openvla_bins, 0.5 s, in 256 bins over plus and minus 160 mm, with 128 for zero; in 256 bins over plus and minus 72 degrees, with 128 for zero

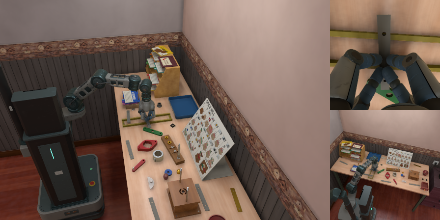R -120 59 1804, -1 79 61, 88 30 -38, 8, tips 0 -21 158, 17 0 161, 0 6 148, -13 0 153. Base. Camera 1184, 1 -79 -61

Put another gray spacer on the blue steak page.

128 94 104 128 128 128 0 128 128 128 128 128 128 128 128 128 127 128 128 128 128 128
